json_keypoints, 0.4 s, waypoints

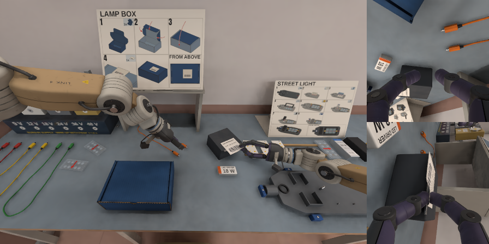R 488 -263 879, 40 89 -21, 16 16 98, 0, tips 0 -5 145, 0 7 146. L 462 21 942, 25 -43 -87, 81 58 -6, 18, tips 0 17 146, 0 -18 147. Base. Head 0 41. Camera 107 -1 1368, 75 0 -66, 0 -100 0
{"right": {"points": [440.8, -370.3, 904.2, 486.7, -264.5, 869.6, 489.8, -261.4, 889.1], "thumb": [0.0, -4.8, 145.2], "index": [0.0, 6.7, 146.0]}, "left": {"points": [432.0, 73.0, 1046.1, 477.3, 32.1, 941.0, 446.2, 9.6, 943.3], "thumb": [0.0, 17.4, 145.8], "index": [0.0, -17.6, 146.5]}, "base": [0.0, 0.0, 0.000], "head": [0.001, 0.720]}

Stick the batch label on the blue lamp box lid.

{"right": {"points": [438.8, -366.6, 916.6, 486.4, -265.2, 872.4, 488.8, -259.9, 891.7], "thumb": [0.0, 11.3, 137.2], "index": [0.0, -16.5, 132.8]}, "left": {"points": [431.8, 73.3, 1045.6, 477.3, 31.5, 940.9, 446.5, 9.3, 943.3], "index": [0.0, -18.9, 147.3]}, "base": [0.5, -0.5, 0.000]}
